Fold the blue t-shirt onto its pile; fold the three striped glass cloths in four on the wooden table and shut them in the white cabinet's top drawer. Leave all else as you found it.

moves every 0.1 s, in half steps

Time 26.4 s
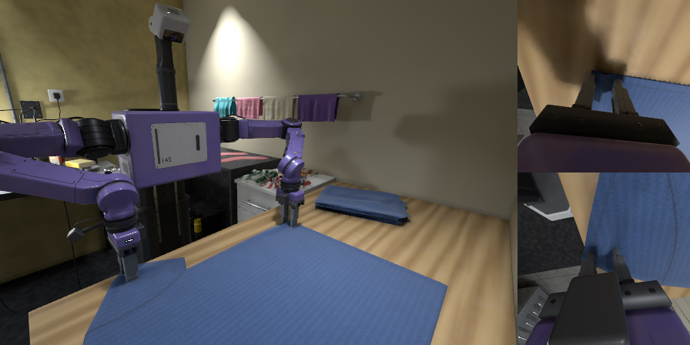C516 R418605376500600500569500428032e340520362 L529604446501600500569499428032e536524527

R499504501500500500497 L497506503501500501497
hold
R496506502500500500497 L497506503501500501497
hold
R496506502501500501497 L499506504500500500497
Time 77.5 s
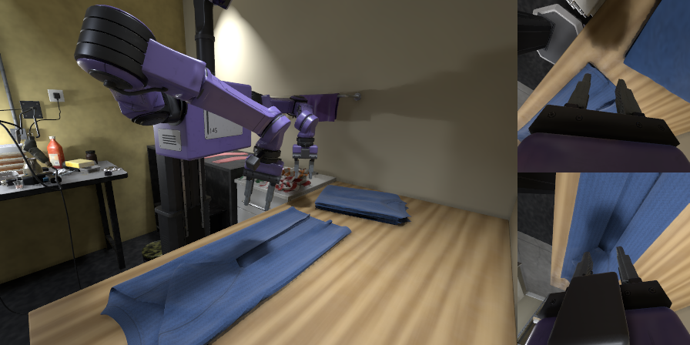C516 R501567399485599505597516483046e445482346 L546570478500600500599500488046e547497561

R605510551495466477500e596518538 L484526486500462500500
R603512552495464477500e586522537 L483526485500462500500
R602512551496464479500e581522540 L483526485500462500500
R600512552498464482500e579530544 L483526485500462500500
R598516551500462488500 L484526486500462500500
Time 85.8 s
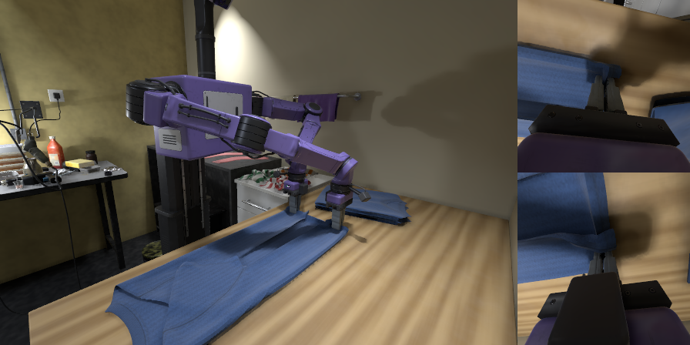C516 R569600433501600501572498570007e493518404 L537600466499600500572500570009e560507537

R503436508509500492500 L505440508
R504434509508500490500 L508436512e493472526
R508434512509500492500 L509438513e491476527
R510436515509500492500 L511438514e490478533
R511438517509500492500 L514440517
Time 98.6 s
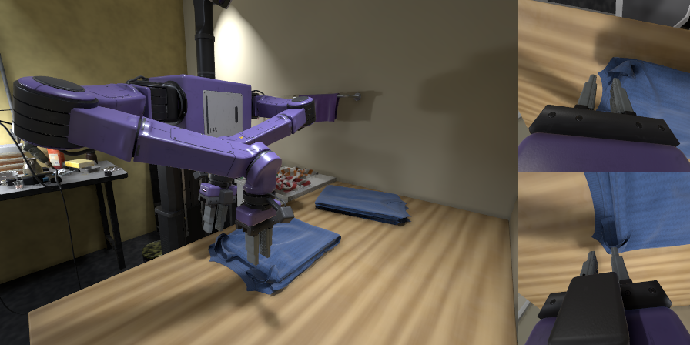C516 R501584367500600500572500570028e423504341 L469585399485598486570520568028e535503460

R530466531e544500502 L531466533509500492500
R527476530e542498502 L528476529
R521484525e537498502 L522482524504500495500
R511492517 L513494516
hold
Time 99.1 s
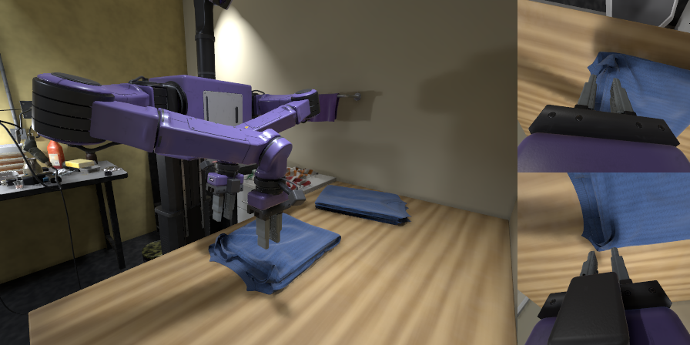C516 R506579372500600500572500570028e429503341 L474579404489599490571515569028e539497463

L499500503502500499500
L497502502
hold
hold
hold
R498500501 L499502503
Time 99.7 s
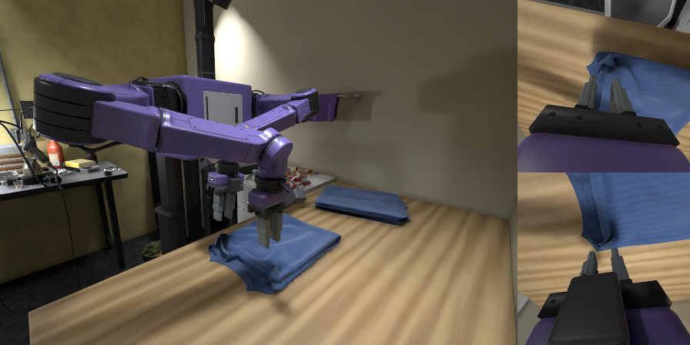C516 R506579372500600500572500570028e430503341 L474579405490599490571514569028e539497463

hold
hold
B500500504
B500500514
B500500529
R500502504 L502502503 B500500545
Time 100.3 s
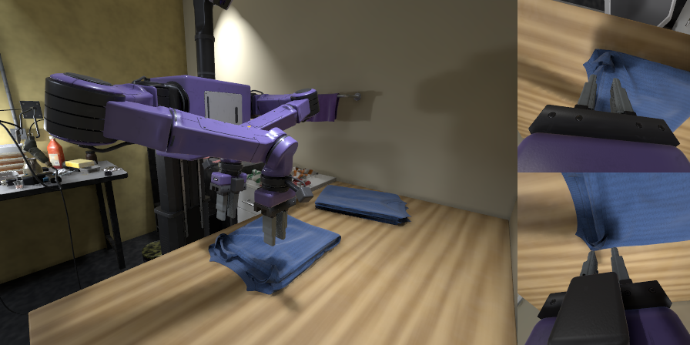C516 R511579375500600500568500573028e434503341 L478579406490599490567514573028e539497466

B500500559
R503502505 B500500569
B499500574
B499500578
B500500578
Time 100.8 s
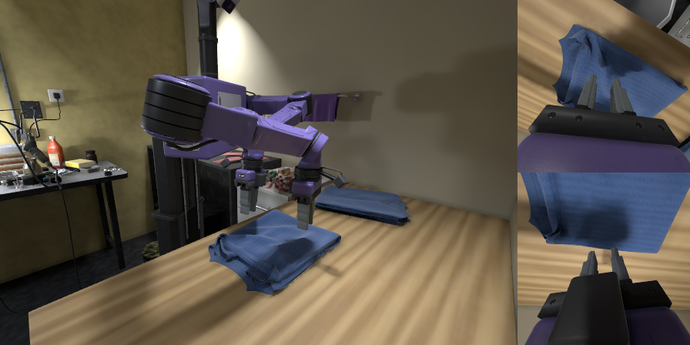C516 R531579393500600500551500586028e466503343 L492579416493599488550514585028e538497489

B500500575
B501500567
B500500555
B500500541
B500500526
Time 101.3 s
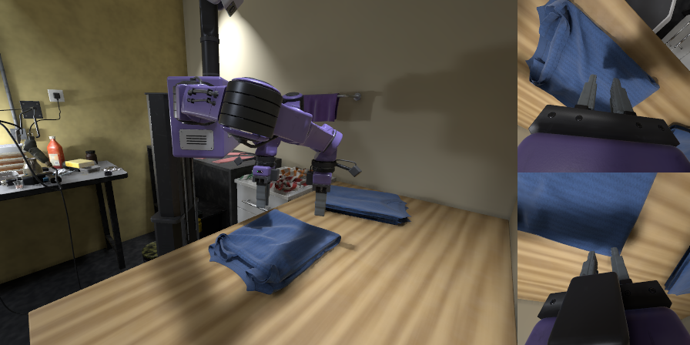C516 R547579414500600500531500595028e493503351 L504579428495599487530514594028e534497509

R496500500
R497500508 L499500510
R497498516
hold
hold
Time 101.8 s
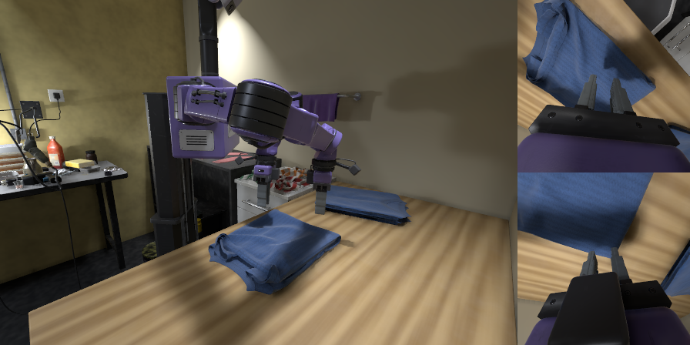C516 R548579416500600500529500596028e498503353 L504579430496599486529514595028e533497513

hold
hold
hold
hold
hold
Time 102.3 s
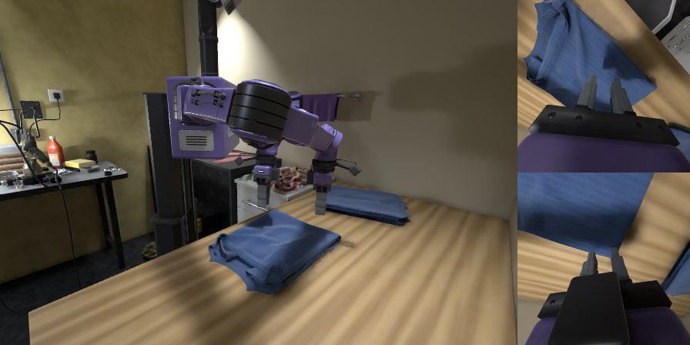C516 R548579416500600500529500596028e498503353 L504579429495599487529514595028e533497513

hold
hold
R502504504498506500518 L507504514500506500518
R507508510496516502500 L518508531500514500500
R515512515492526505500 L536512553500526500500
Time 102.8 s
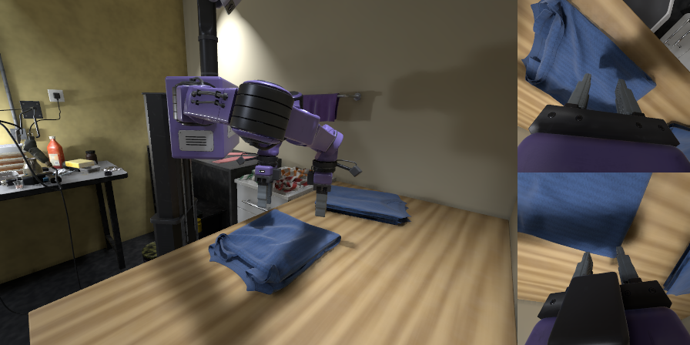C516 R548579416499600499534501594046e499503354 L506580431495599487533514593046e534497515

R521516518490536505500 L551516568500536500500e514524557
R528518520490540505500 L560520576500540500500e513528569
R528520520490542505500 L562522578500542500500e509532570
R528518520490542507500 L560520576500542500500e505530564
R524518520490540507500 L558520574500542498500e500528558
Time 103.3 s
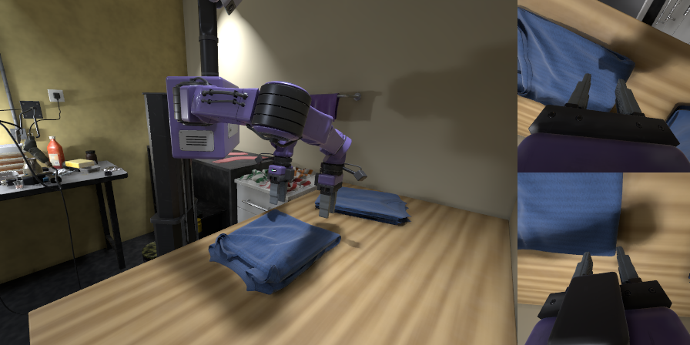C516 R554583419495600493557509582046e507503361 L517583444491599488556515581046e537501532

R519518519492536505500e526510530 L549518567500536498500
R515512515494528502500 L538514553500528498500
R509508509 L522510532
R504502504498506500500
hold
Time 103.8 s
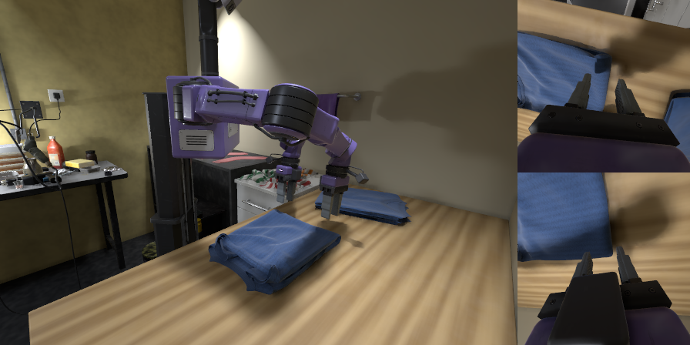C516 R557585421490599490571514569046e512503367 L525585454490599490571514569046e536504542

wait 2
L498502504500500500500
hold
R496500504
R496500504
hold
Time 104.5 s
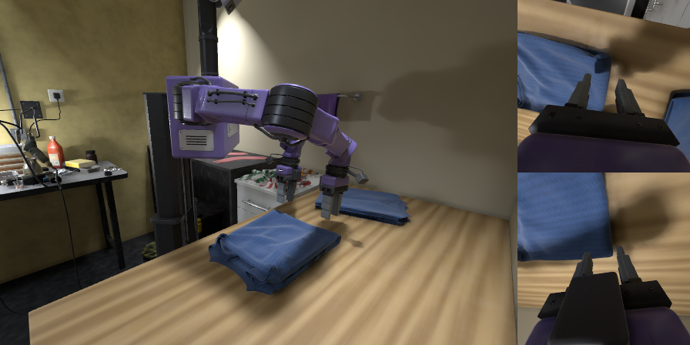C516 R557585421490599490571514570046e512503367 L525585454490599490571514569046e536504542

hold
R486502497500500498464 L496504502
R469502486502500498500 L496506500
R446502472506500494500 L494510496
R431502461507502491500 L491514493
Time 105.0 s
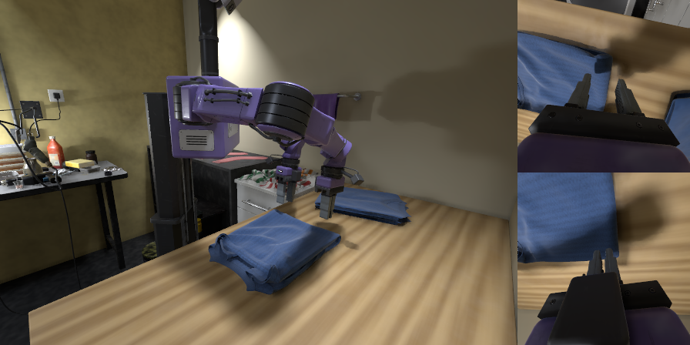C516 R553585420492599491571512570010e509503363 L525586454490599490571514569046e536505541

R419504456509502491500e412506420 L491516493
R415504456509500491500e402510423 L492518495
R413506458509500491500e394510428 L494518498
R413506462507500491500e391510436 L496520498
R411508464506500494500 L496520500
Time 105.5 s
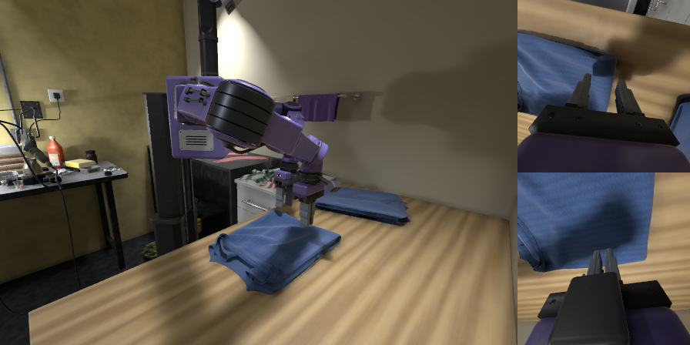C516 R534586409500600499572501570010e490504348 L524590452490599490571514569046e536507539

R407512465 L496520502
R407516469 L498520502
R406520471 L498520504
R408524475 L498522504
R410530473 L498524504
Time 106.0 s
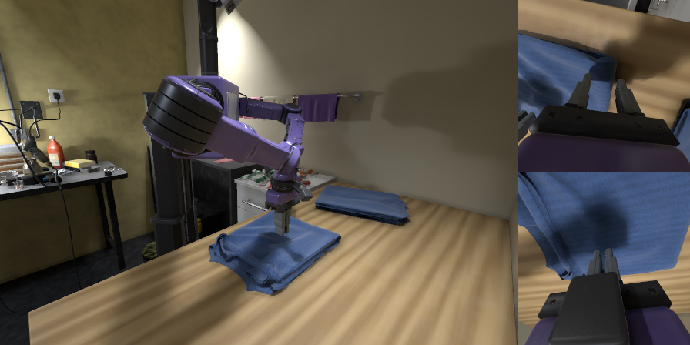C516 R515590402501600500571499570010e470504341 L524594452490599490571514569046e536509538

R416542474 L498534502
R426552473 L498542502
R444556478 L498546504e494536476
R463550485 L498540504
R479532492 L498526504
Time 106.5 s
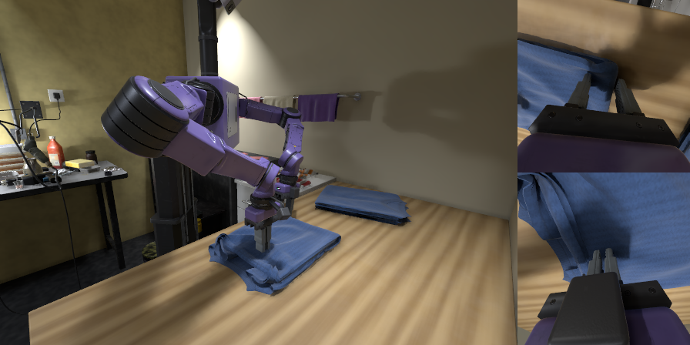C516 R503599397501600500571499570010e457505339 L524601452490599490571514569046e535514537

R490516499
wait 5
L498502504
L500502504
hold
hold
L498502504
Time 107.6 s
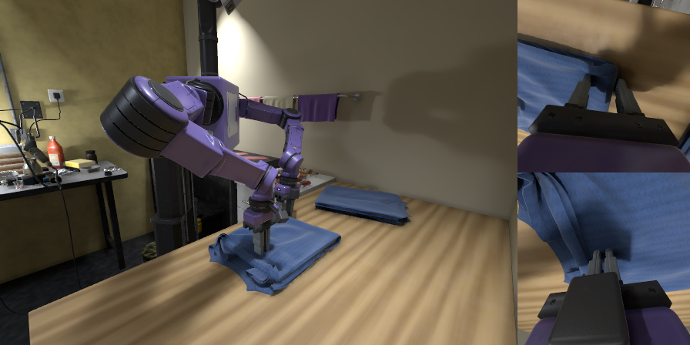C516 R502601396500600500571500570010e457505339 L524602452490599490571514569046e535514537

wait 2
R492502499498500502500
R485502491
R474502480496500504500
R466502472494500506500
R459502467492500507500
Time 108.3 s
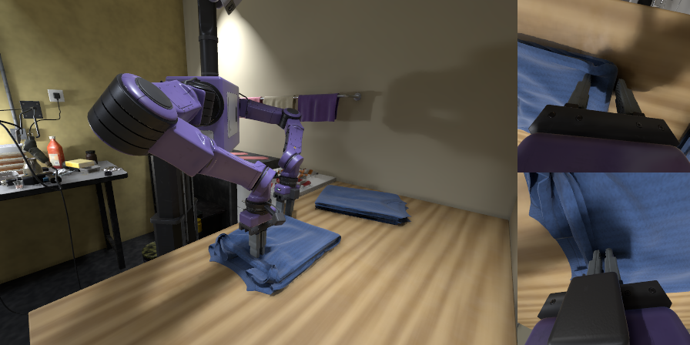C516 R498601392498600498571503570010e453504339 L524602452490599490571514569046e535514537

R459502467491500509500
R459502465491500509500
R459502465491500509500
R459500465493500509500
R459498467491500509500
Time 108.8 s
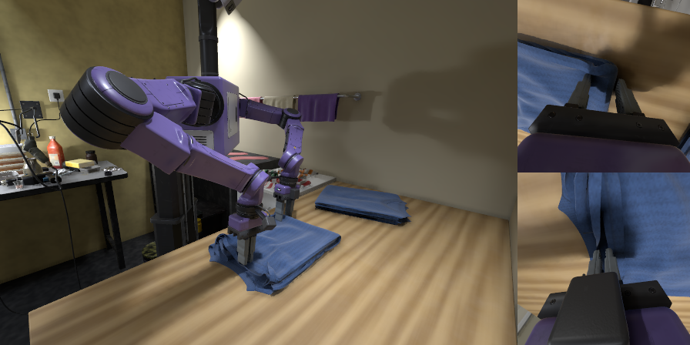C516 R490601384492599492571511570010e444502340 L524602452490599490571514569046e535514537

R464488471493500509500
R472480474492500507500
R485482483
hold
hold
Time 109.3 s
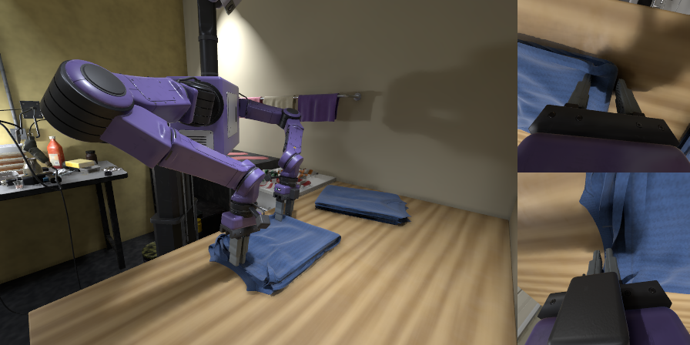C516 R486598380489599489570516569010e436500342 L524602452490599490571514569046e535514537

R498502502
hold
hold
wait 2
R510494499502500500536
R526486494504500498500
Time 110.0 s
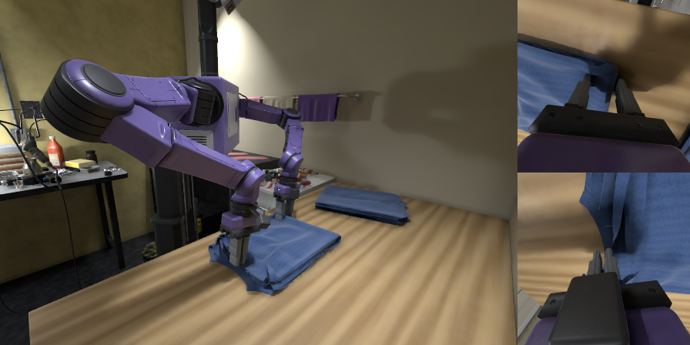C516 R486598380489599489570516569010e436500342 L524602452490599490571514569046e535514537

R547474488506500496500
R563468487505500492500
R576466494507500491500
R581468506507500491500
R582474520
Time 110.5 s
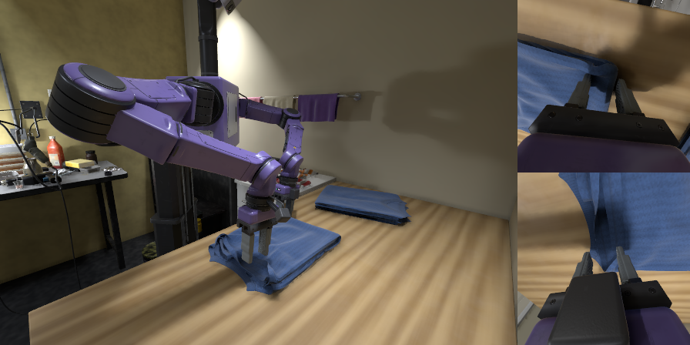C516 R499591377493600494571509570046e438501341 L524602452490599490571514569046e535514537

R581480534
R577486544
R576490551498500500500
R574492553
R572492555498500502500
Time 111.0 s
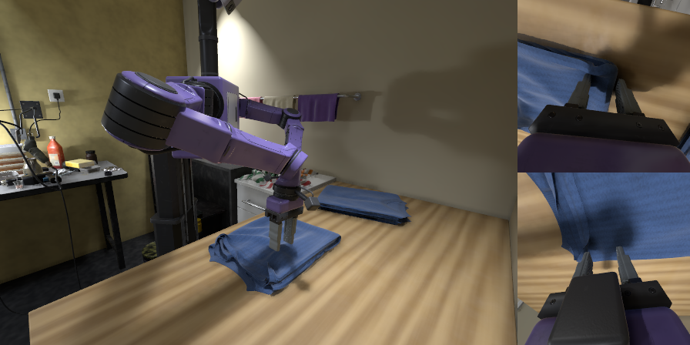C516 R515588384494600494571508570046e459503339 L524602452490599490571514569046e535514537

R570492557
R569494559e598508523
R567496561e590512527
R567498561498500500500
R567498563
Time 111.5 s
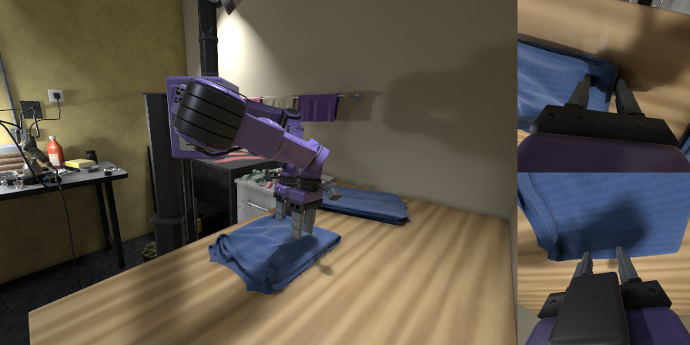C516 R530587396493600493571510570046e481504344 L524602452490599490571514569046e535514537

R565500563498500502500
R565504565
R563508564
R563512564498500500500e568516551
R561518564
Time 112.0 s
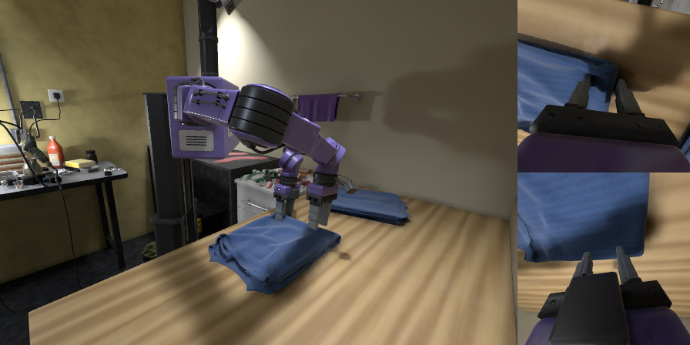C516 R544588409491599492571512569046e500505355 L524602452490599490571514569046e535514537

R559526562498500502500
R552538556498500502500
R535556540 L498506504
R518572521e516544529 L498510504
R504572506e501546514 L498514502
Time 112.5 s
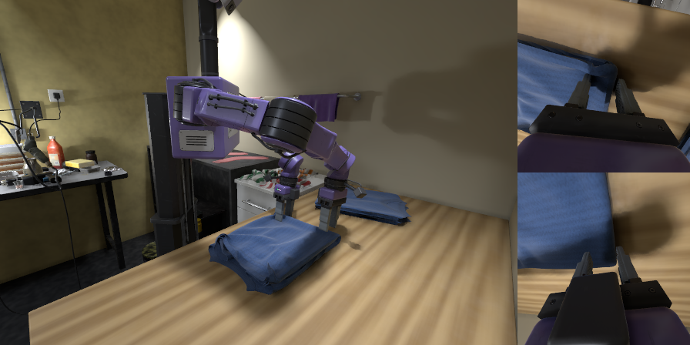C516 R556597420489599490571515569046e511510367 L524603452490599490571514569046e535515537

R498560500 L498512502
R496538498
hold
L498506504
R496504502
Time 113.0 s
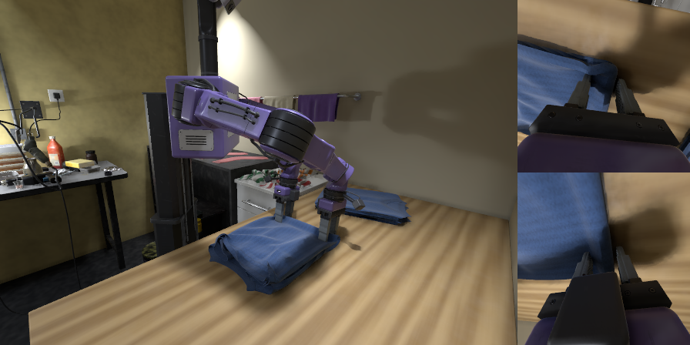C516 R556604420490599491571514569046e512514369 L524604452490599490571514569046e535515537

hold
R496504502500500500497 L498506504502500500497
R496504502502500498500 L498504504502500498500
R498504502502500498497 L498504504504500496497
R498504502
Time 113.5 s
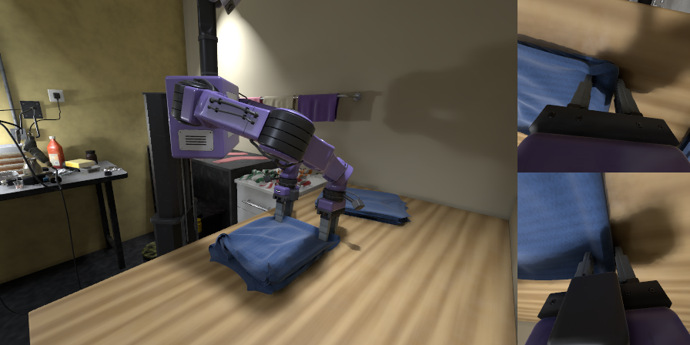C516 R556604420490599491571513569041e511514368 L524604452491599491571513569041e535515536

R498504502502500498497 L500504504502500498497
hold
R498504502502500500497 L500506506502500500497
L500506506
R498504502500500500497 L500506506502500498497
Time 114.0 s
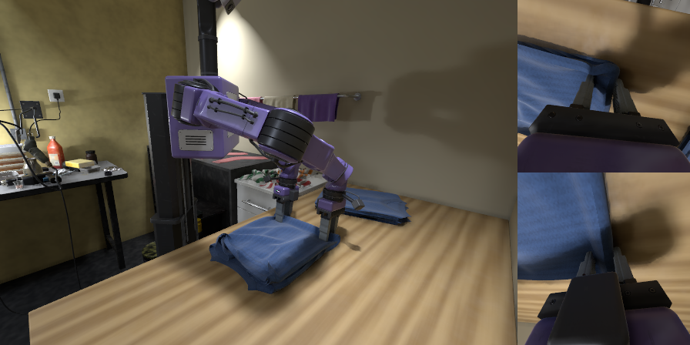C516 R556604420491599491571513569034e511514368 L524604451491599491571513570034e535515535

hold
R498504502500500500497 L500506506500500498497
hold
R498506502502500500497 L500506506500500500497
hold
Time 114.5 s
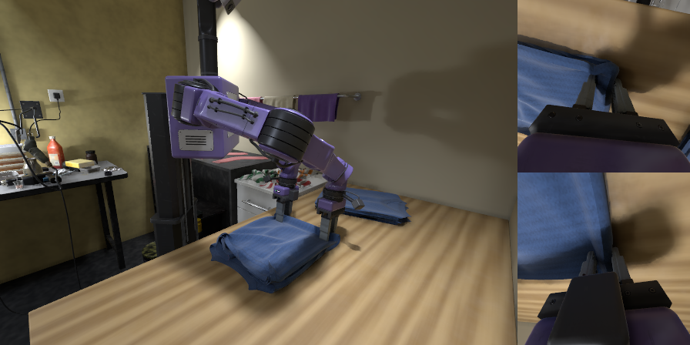C516 R556604420491599491571513569030e511514368 L524604452491599491571513569031e535514536

R498506502500500500497 L500506504502500500497
hold
R498506502500500500497 L500506504502500500497
hold
R498506502500500500497 L500506504500500500497
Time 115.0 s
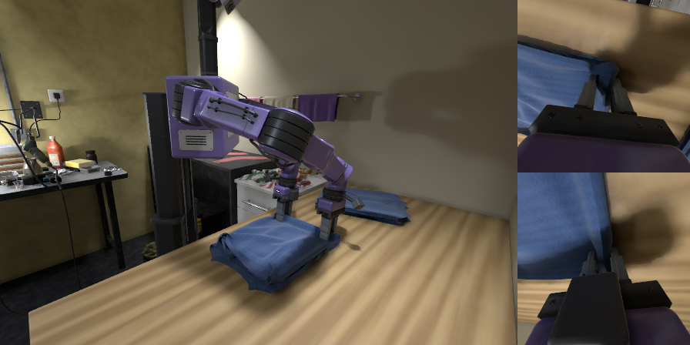C516 R556604420491599491571513570027e511514368 L524603452491599491571513569029e535514535

R498506502500500500490 L500506504500500498490
R498506502500500500490 L500506504500500498490
R498506502502502500491 L500508504500500500490
R498506502502502500491 L500508504500500500490
R498506500500500500494 L500508504500500500493
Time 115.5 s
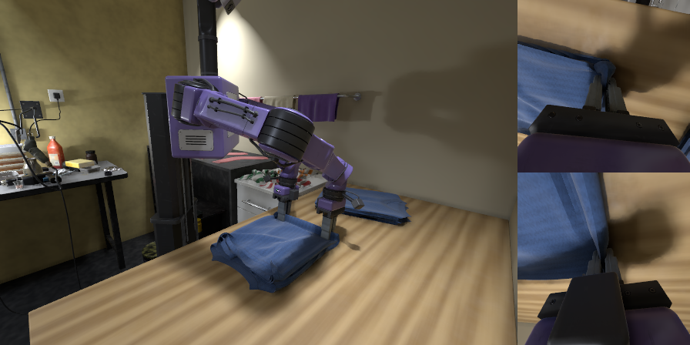C516 R556604420491599492571512569010e511514368 L524603452491599491571513569010e535514536

R498506500500500500494 L500508502500500500493
R498506500500500500495 L500510504502500500495
R498506500500500500495
R498506500500500500495
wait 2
R496498498 L500502504
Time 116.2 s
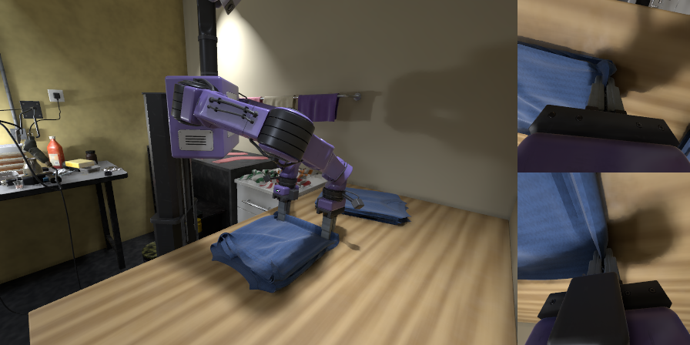C516 R556604420491599492571512570009e511514368 L523603452491599491571513569008e535514535

R496486496 L500488502
R493464492502500500500 L498468500502498498500e503486484
R489442493502500498500 L494444496e505474482
R487424493 L490426495502500496500e507458479
R487418493504500496500 L490418497504500494500e506448473
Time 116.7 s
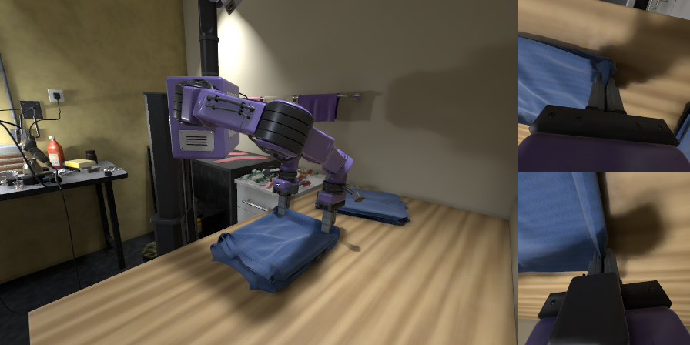C516 R555595418492599493571510570008e509509364 L523595451492599492571511570008e536509536

R487416493504500496500 L490418497506500494500e503448466
R489418493506500496500e467470464 L490420495508500495500
R492418495506500496500e465476464 L491420493508500495500
R492418495506500496500 L492422495506500496500
R494416494506500494500 L492418497506500494500
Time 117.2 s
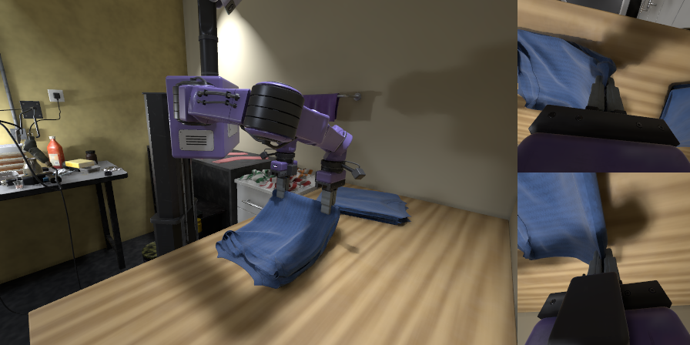C516 R553580417496600496571506570008e503502357 L522579449496600496571506570008e537497533

R494416496506500494500 L492418499506500494500
R496416498506502494500 L494418498508502493500
R496416500507502491500 L498418500508502493500e490446467
R500416500509504489500 L500418502508504493500e488450469
R500416500511504487500 L502418504507504491500e486450471
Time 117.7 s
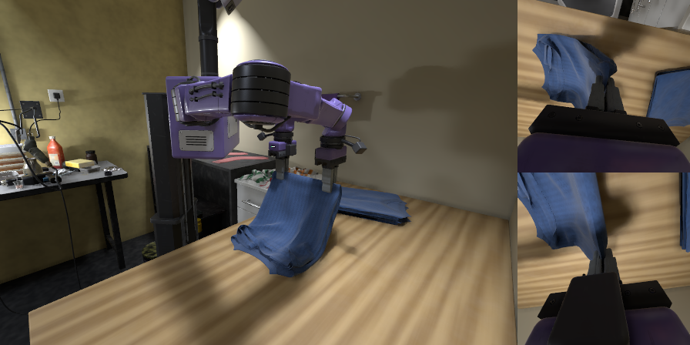C516 R553560415502600502572497569008e497495353 L521560448501600501572499569008e535484531

R502416502513504487500 L504418506507504491500e484448471
R502416504515504485500 L507418508509504491500e482448471
R502416504515504485500 L509418509509504491500e480448473
R504416504515504485500 L509418509509504491500e480452473
R504416504515506485500 L511418509509504491500e478454476
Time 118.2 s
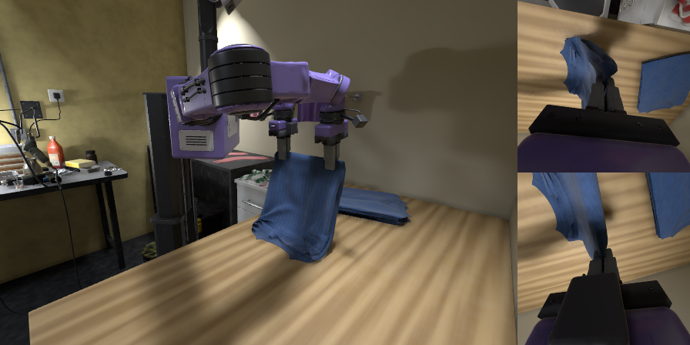C516 R554542415513598512573482566008e490491349 L523542449507600506574490567008e531472530

R506418504515506483500 L513418511509504491500e476454476
R508418505515508481500 L517420515509508489500e474456476
R510420505513510481500 L523420516511512485500e474456478
R515424509513514483500 L532426522511516483500e479464482
R521428514513516483500 L540430527511516483500e481468485
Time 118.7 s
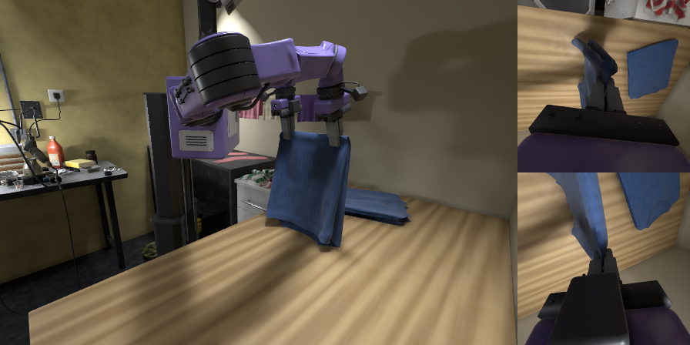C516 R555526415525595520573468560008e484488346 L526526451515598512576481562008e526461531

R527434518513518483500 L549436533511516483500e485476493
R532438522511518483500 L553440536511516483500e488484495
R534444522511518483500 L557446540511518483500
R534450524511518483500 L561450540511518483500
R536454523511518483500 L563456541511518483500
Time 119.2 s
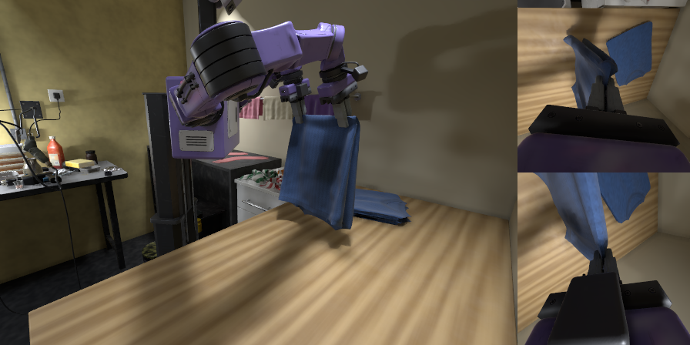C516 R563512419540588524576453546008e486485348 L539512458529594516581467549008e523457537

R538460523511520483500 L567460541511518483500e506506502
R538466523509522483500 L569468541511522481500e512518505
R538470525507524483500 L571472541509524481500e519528509
R538474527505526484500 L573476541507526479500e521534512
R540476527503526484500e525498516 L573478539505526480500e523538516
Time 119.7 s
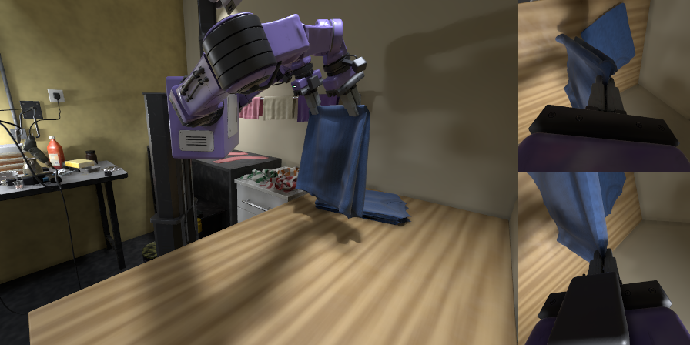C516 R571504423554582521576442530008e490481351 L554504465543588517582453533008e524460544

R540478527503526486500 L575480539505526480500e523542514
R538482525503526486500 L577482536505526482500e525548512
R538484525503526486500 L579484536505524482500e525552512
R538486525503524486500 L579486534505524482500e525556510
R540488527503524486500 L577490534503524482500e523558508
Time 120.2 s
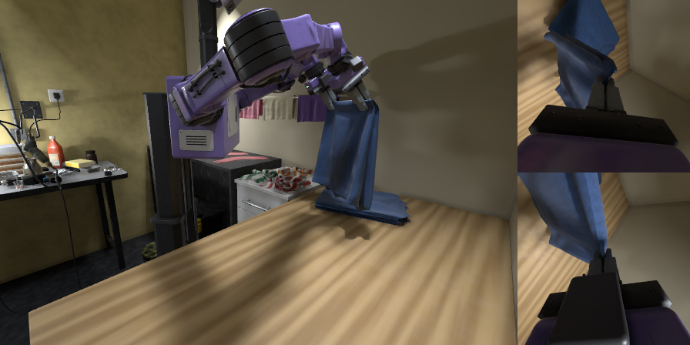C516 R580501428565575512574434515008e498478357 L571500472557581510580442516007e528469553

R538490527503524486500 L577494534503524482500e521558506
R534494524503522488500 L570496531503520484500e518552503
R528496520503516490500 L558498526503516486500e516540495
R517498515502510494500 L535498517501512490500e515530485
L515500509e512516479
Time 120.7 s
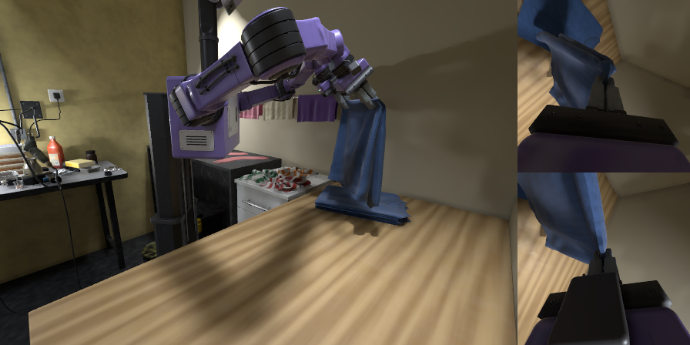C516 R587499432571570504570429504008e503476363 L585499478566575504575434505007e530479559

hold
hold
hold
hold
hold
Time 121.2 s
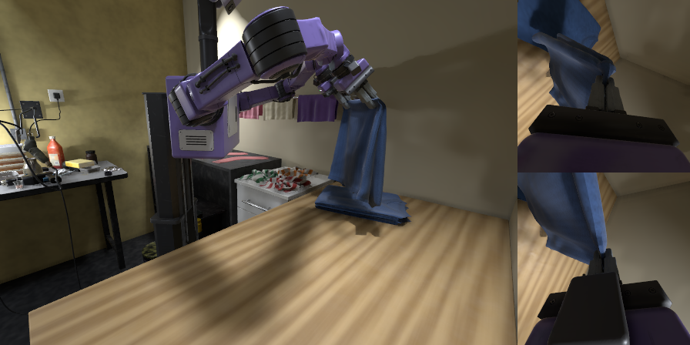C516 R588499432572570503570428503008e504475364 L586499478567574503574433503007e530480560

hold
hold
hold
hold
hold
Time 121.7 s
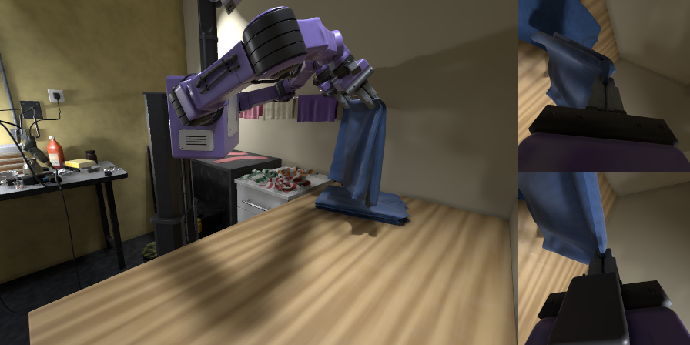C516 R588499432572570503570428503008e504475364 L586499478567574503574433503007e530480560

L496500504
hold
hold
hold
hold
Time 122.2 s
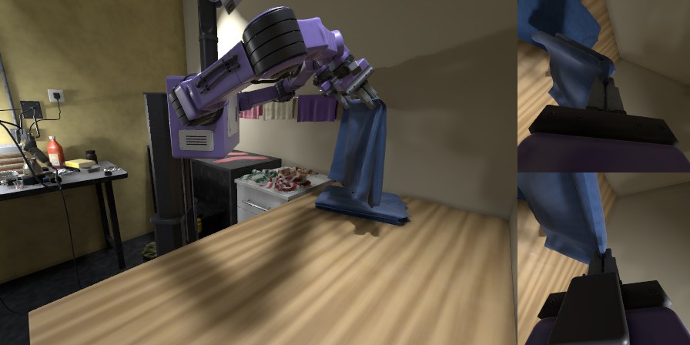C516 R588499432572570503570428503008e504475363 L586499478567574502574433503007e530480560

hold
hold
hold
hold
hold
